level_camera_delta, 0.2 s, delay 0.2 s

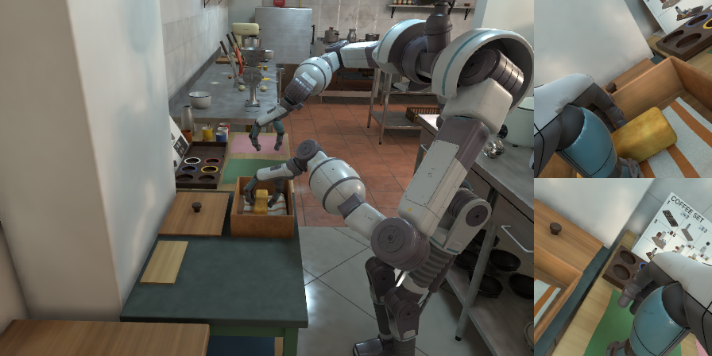R 14 551 1472, 0 100 0, -100 0 1, 52, tips 21 22 153, 30 94 154, 6 94 154. L -4 670 1232, -23 97 0, 97 23 -1, 44, tips 22 -27 154, 30 -91 155, 6 -93 154. Camera 727, 1 43 90, 100 -2 0

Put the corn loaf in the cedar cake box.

R500500500500500500501t500500500m500499500 L500517500500500500485t500490498i500507499m500501500
